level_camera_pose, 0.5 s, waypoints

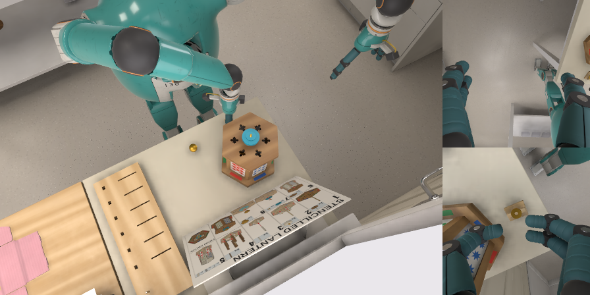R -1 974 494, 0 100 1, 7 -1 100, 28, tips 0 -26 130, 12 19 131, -12 20 131. L 362 778 555, 0 100 0, -88 0 -47, 126, tips 0 75 145, 12 -74 147, -12 -74 147. Base. Camera 1885, -3 93 36, 100 3 0
R500744373500600501507499600028t500500500i500500500m500500500 L590694389500600500412500453126t500500500i500500500m500500500 B500500500

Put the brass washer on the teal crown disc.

R500745373500600501507499600022t500505499i500499499 B501499500
